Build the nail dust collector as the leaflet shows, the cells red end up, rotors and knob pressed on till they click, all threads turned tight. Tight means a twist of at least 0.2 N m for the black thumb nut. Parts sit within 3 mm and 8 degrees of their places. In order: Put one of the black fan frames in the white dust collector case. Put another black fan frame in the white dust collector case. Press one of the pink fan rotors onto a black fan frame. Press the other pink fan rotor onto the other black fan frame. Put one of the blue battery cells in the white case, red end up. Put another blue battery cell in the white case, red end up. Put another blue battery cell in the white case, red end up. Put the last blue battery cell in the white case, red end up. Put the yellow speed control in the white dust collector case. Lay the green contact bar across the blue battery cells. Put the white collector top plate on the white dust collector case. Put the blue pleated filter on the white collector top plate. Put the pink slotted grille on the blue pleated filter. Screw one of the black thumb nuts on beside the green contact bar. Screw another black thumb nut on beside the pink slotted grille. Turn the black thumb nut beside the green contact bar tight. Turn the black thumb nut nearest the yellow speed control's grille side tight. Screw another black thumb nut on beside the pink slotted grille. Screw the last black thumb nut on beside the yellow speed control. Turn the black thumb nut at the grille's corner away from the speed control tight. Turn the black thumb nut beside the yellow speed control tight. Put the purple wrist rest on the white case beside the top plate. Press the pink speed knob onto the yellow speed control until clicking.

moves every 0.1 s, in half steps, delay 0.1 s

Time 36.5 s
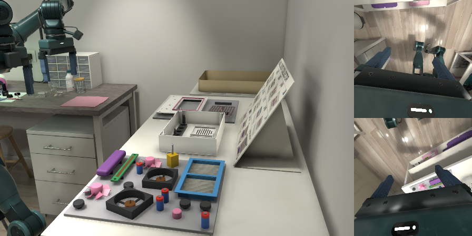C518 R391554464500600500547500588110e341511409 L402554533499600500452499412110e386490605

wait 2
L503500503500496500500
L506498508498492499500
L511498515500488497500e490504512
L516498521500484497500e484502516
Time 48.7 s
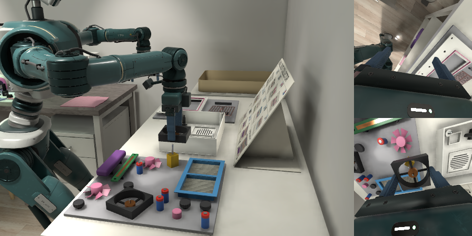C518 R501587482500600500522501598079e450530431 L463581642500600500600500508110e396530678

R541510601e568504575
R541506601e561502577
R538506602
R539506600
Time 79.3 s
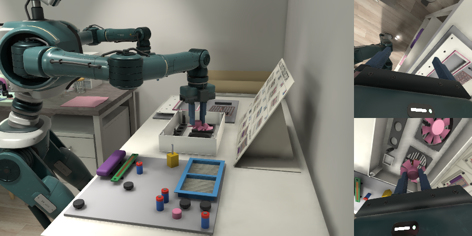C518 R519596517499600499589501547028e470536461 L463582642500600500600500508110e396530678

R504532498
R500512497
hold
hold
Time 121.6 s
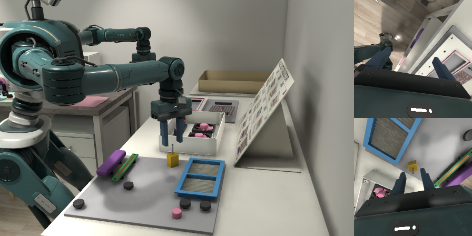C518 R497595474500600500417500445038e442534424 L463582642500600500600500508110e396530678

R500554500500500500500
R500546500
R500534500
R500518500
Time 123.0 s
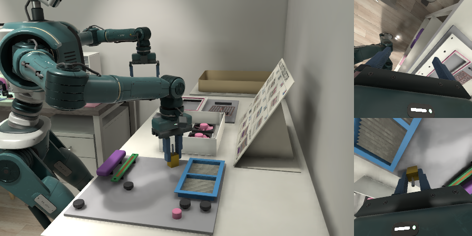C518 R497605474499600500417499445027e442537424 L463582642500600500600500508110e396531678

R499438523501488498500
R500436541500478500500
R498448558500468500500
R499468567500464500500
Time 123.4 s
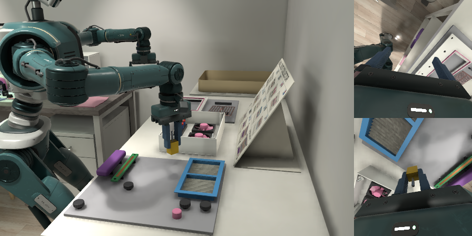C518 R497593480500600500423500436027e446534427 L463582642500600500600500508110e396531678

R498480568500462500500
R499484570500462500500
R499486570500464500500
R499486570500464500500
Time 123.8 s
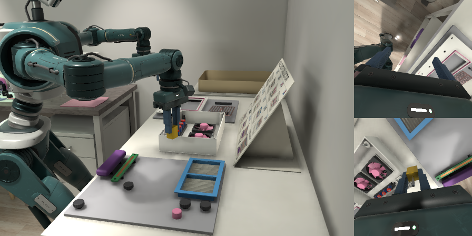C518 R497589494500600500444500417027e454533434 L463582642500600500600500508110e396531678

R498492568500462500500
R499502567500462500500
R500532562500466500500
R499558551502472501500
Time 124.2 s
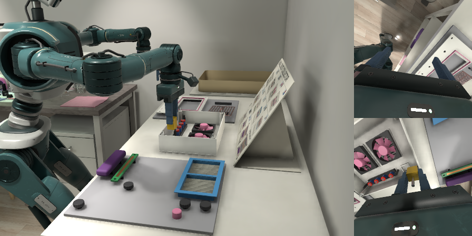C518 R497588509500600500468500405027e462534444 L463582642500600500600500508110e396531678

R500564531502484501500e514520524
R500550513501494498500
R502528501
hold
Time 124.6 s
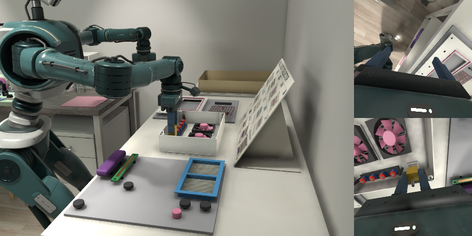C518 R496600514500600500478500402027e463538447 L463582642500600500600500508110e396530678

hold
hold
R498506499499500502500
R498512499
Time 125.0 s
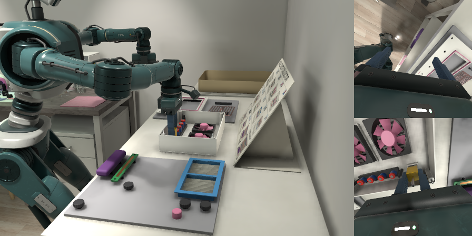C518 R496600514500600500478500403027e463538447 L463582642500600500600500508110e396530678

R500514500
R500510500
R500508500
R500506500
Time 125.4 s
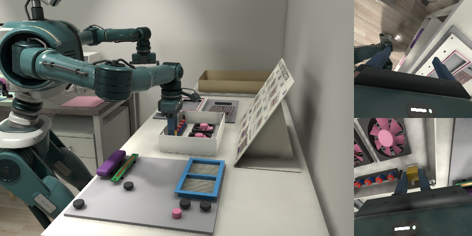C518 R496603514500600500478500403027e463539447 L463582642500600500600500508110e396530678

R500508500
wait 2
R500500500
R500496500
R499494502
hold
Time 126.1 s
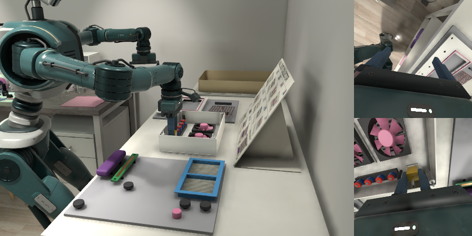C518 R496602514499600500478500402027e463539447 L463582642500600500600500508110e396530678

R499502502
R500506500
R500508500
R500508500
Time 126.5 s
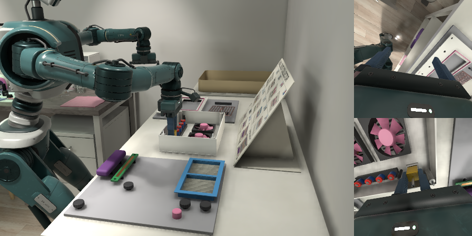C518 R496603514499600500478500403027e463539448 L463582642500600500600500508110e396530678

hold
hold
hold
R500508500
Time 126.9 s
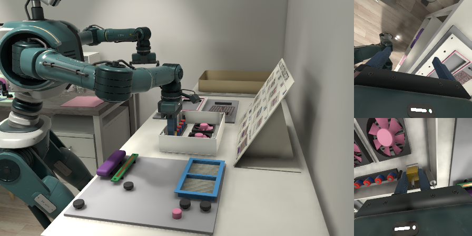C518 R496604514499600500478500403027e463540448 L463582642500600500600500508110e396530678

R500514500
R500512500
R500504500500498500510
R500500500500498500507
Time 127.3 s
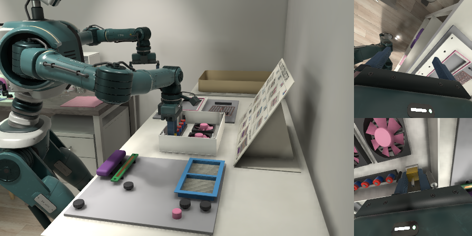C518 R496605514499600500478500402027e463540448 L463582642500600500600500508110e396530678

R500500500500500500500
hold
R500496500
R500478500
R500454500
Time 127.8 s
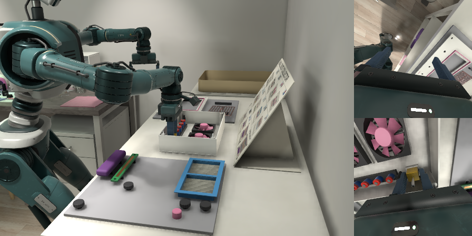C518 R496605514499600500478500402034e463540448 L463582642500600500600500508110e396530678

R500424500
R495408496500496500500
R487424481500482500500
R477456468499468502492
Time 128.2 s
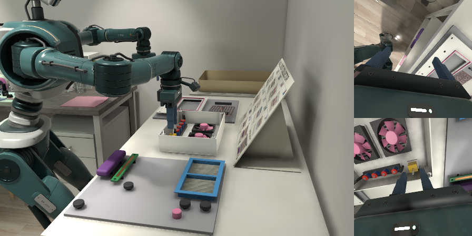C518 R496589514500600500481500402034e462533445 L463582642500600500600500508110e396530678

R472484461499462502500
R471500460500462500500
R471508460500462500500
R472508461502462501500
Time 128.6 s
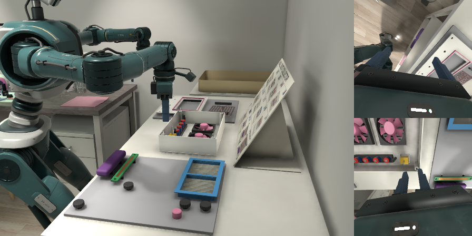C518 R490586506500600499507500400026e456533437 L463582642500600500600500508110e396530678

R472508461502462501500
R471508460500462500500
R471508460499462502500
R471508460499462502500
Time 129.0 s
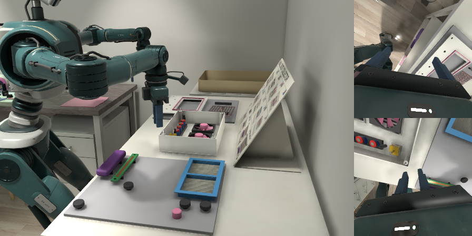C518 R484587497500600500535500406026e449533430 L463582642500600500600500508110e396530678

R472510461500462500500
R472510461500462500500
R472508461500462500500
R471508460500462500500
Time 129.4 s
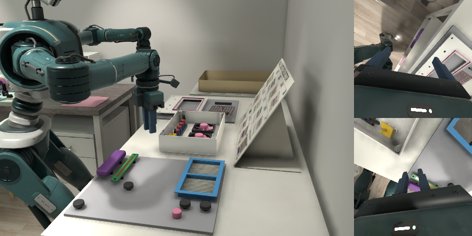C518 R478589489499600500559500419026e440533423 L463582642500600500600500508110e396530678

R471508460500462500500
R471508460500462500500
R472508461499462502500
R472508461499462502500
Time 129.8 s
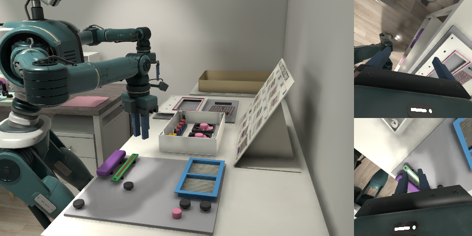C518 R472591481500600500579500439026e430533417 L463582642500600500600500508110e396530678

R471508460500462500500
R471510460500462500500
R472518459500462500500
R474528463500464500500
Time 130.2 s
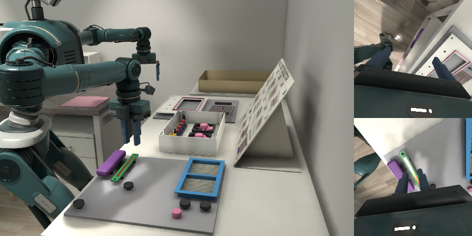C518 R466593473500600500593500463026e419532413 L463582642500600500600500508110e396530678

R481536473500474500500
R489540485500486500500
R497526495
R500510497500498500500
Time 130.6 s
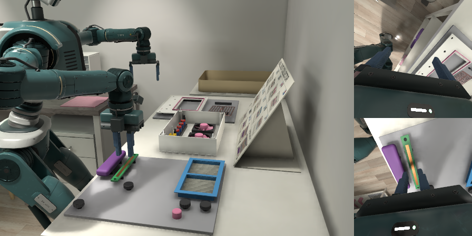C518 R462600468500600500598500479026e414532412 L463582642500600500600500508110e396530678

hold
R500500500
R502502501
R502516501
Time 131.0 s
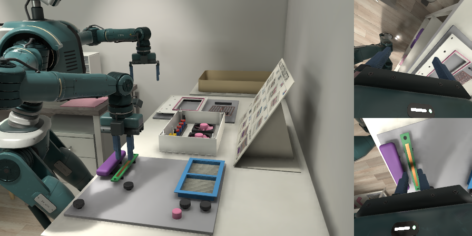C518 R462601468500600500598500479026e414532412 L463582642500600500600500508110e396530678

R502532501499500502500
R500536500
R500532500
R500518500
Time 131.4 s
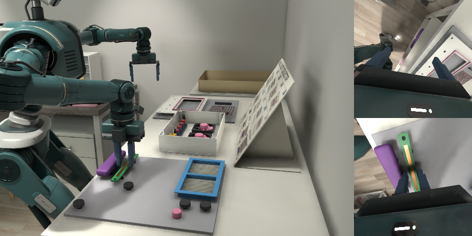C518 R462607468499600500598501479026e416533412 L463582642500600500600500508110e396530678

R500506500
hold
R500500500502500501474
hold
R500500500
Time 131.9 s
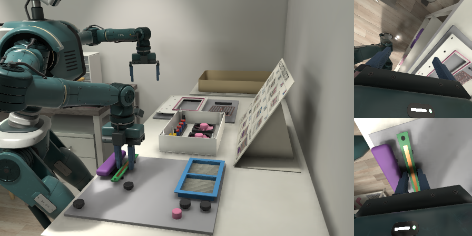C518 R462608468498600500598502479020e416533412 L463582642500600500600500508110e396530678

hold
hold
hold
R500478500 L514508493500504500500
R500454503 L531520484500510500500
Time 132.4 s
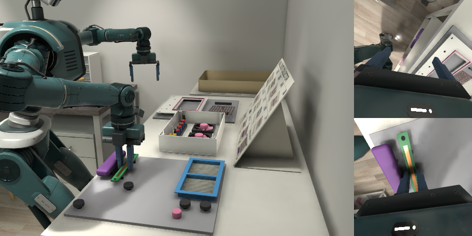C518 R462608468498600500598502479019e416533412 L463582642500600500600500508110e397531678

R508428515 L555532475500516500500
R517418533 L569542467500520500476
R531432560500500500500e570496522 L579546462500522500500
R544458581e603498539 L580548460500522500500
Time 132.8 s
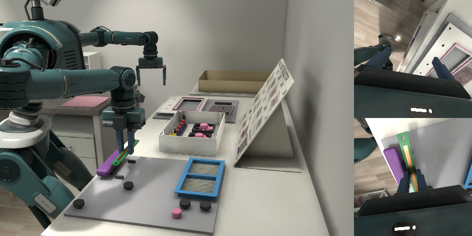C518 R465593473499600500598501479019e422532414 L475589636499600500600501495100e412533673

R553480596e617500553 L582548461500524500500
R555492600 L576546465500522500500
R555496600 L560532472500518497500
R553496599 L539522481500512497500
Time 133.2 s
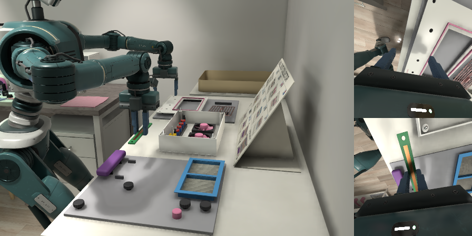C518 R476589492499600500598501479019e446532427 L491598628499600500598501480086e427537665

R553498599 L520512491
R553498599501502498500
R553498599 L500500500500500500500
R552496598
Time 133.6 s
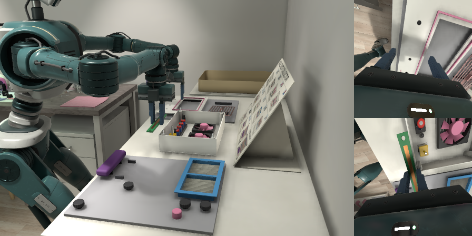C518 R487589513498600500598501478019e462534445 L495600626499600500597500476086e429538663

R553498599 L500500500
R553504599
R553516593
R546530582
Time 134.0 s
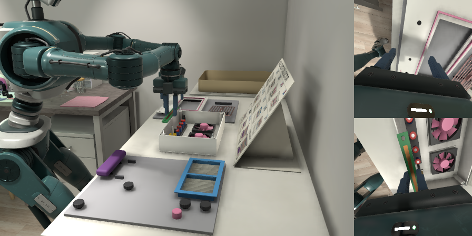C518 R498589533499600500598501478019e472534466 L495600627499600500597501476086e429538663

R530542551
R513546521
R504532501
R501512498
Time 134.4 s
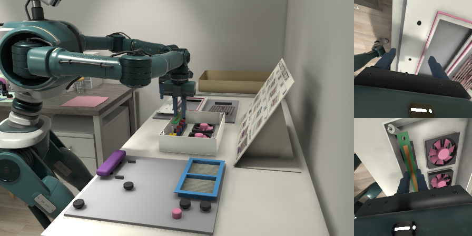C518 R503597543499600500598501478019e473538474 L495600626499600500597501476086e429538663

hold
hold
R500506500 L500514497
R498512499 L501528496502502501500
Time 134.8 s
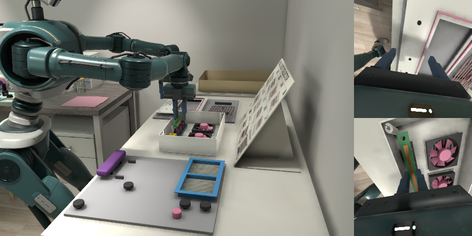C518 R503598542500600500598501478019e473539474 L495601626499600500597500476086e429539663

R498514499 L500534497
R500510500 L501528498e503502497
R500508500 L500518500
R500506500
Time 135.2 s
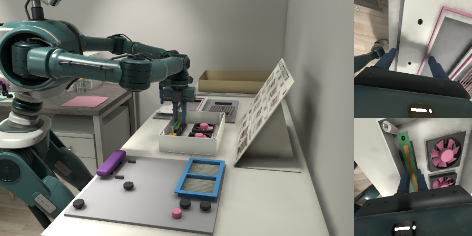C518 R503601542499600500598501478019e473539474 L495607626499600500597501475086e430540662

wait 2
R500500500 L500498500500500500460
L500500500500500500460
L500500500500500500460
hold
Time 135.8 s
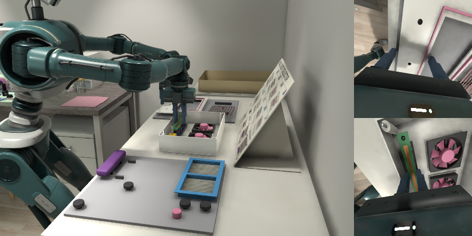C518 R503601542499600500598501478019e473540474 L495607626499600500597501475086e430540662

hold
L500500500500500500460
L500500500500500500460
L500500500500500500490
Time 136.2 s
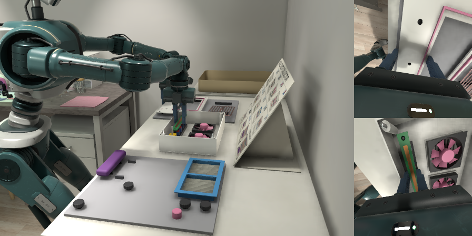C518 R503601542499600500598501478019e473540474 L495607626499600500597501475073e430540662

L500500500500500500490
L500500500500500500490
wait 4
R500506500
R500510500
hold
R500502500498500499510
R500500500498500499507
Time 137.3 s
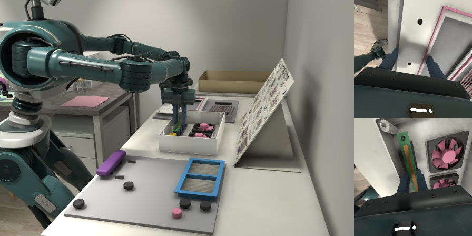C518 R503602542500600500598500478019e473540474 L495607626499600500597501475073e430540662

R500500500500500500500
hold
R500496500 L500496500
R500478500 L501478498
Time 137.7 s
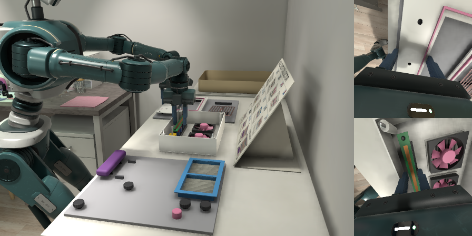C518 R503602542500600500598500478026e473540474 L495607626499600500597501475073e430540662

R501456498500502500500 L501456493500498500500
R506436487500510500500 L503436469501494498500
R511432471500520500500 L505428441500490497500
R519448456500530500500 L508438415498488499500
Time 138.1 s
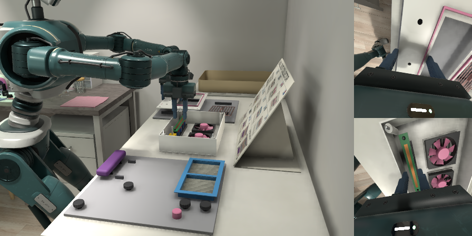C518 R504592541500600500596500474026e473535471 L495598622499600501598501478073e432536661

R521472447500536500500 L509454401500486500500
R522490445500538500500 L509470393500484500500
R523494444500538500500 L508474390500484500500
R523494444500538500500 L509476393500484500500
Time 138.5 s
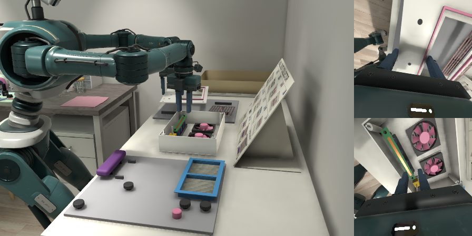C518 R508587530500600500586500450026e471533464 L497589601499600501599501489073e443534651

R523494444500538500500 L509476393498484499500
R523494444500538500500 L509478393498484499500
R522494445500538500500 L509478398498486499500
R522494445500538500500e489490473 L507482420500488500500
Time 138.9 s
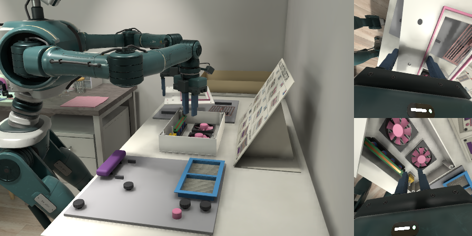C518 R513586518500600500569500428026e469533457 L498584579499600501600501501073e453532636

R522496445500538500500 L504486446500492500500
R524494447500538500500 L500494472
R522496445500538500500 L501498490498498499500
R523494444498538499500
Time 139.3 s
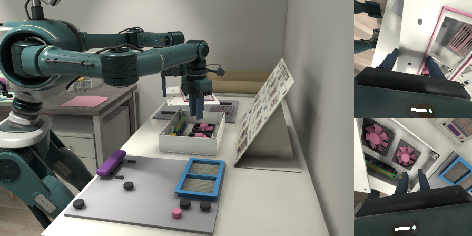C518 R518585507500600500547500412026e466531451 L499582569499600501600501506073e455531630

R523494444498538499500
R524494447500538500500
R522496448500536500500
R516496459500528500500
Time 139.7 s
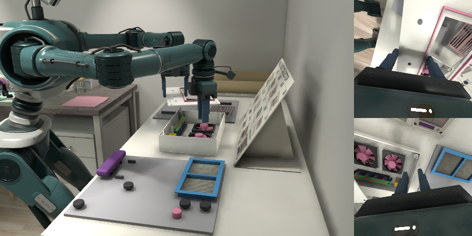C518 R523584495500600500520500402026e464531448 L499582569499600501600501506073e455531630

R511496471500520500500 L500498500
R506498484500512500500
hold
R500500500
